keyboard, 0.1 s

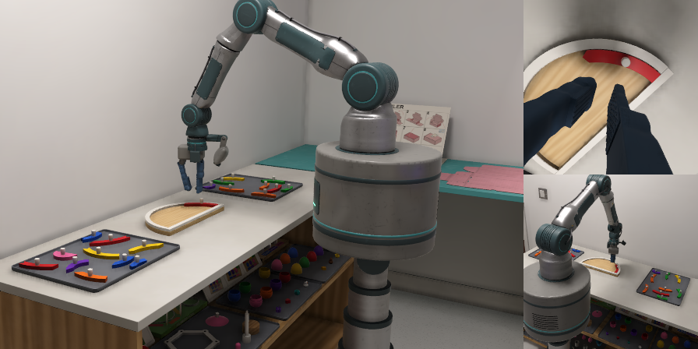R -206 489 1874, 0 100 0, 100 0 -5, 18. Base. Camera 1332, 0 23 97, 100 -2 0

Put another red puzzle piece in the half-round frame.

> a16 s21
